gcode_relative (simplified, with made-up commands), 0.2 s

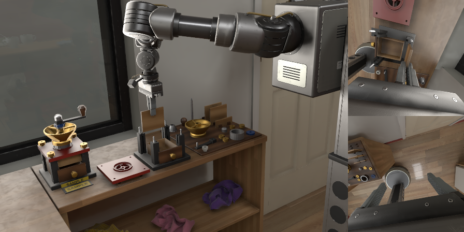R 455 -282 368, 0 0 -100, 0 -100 0, 110. L 485 450 174, 0 0 -100, 100 0 0, 5. Base. Camera -781 1090 674, 81 -47 -35, -52 -85 -5

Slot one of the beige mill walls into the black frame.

T2 G91 G1 X0.4 Y0.2 Z-3.2 A0.0 B0.0 C0.0 S0.2
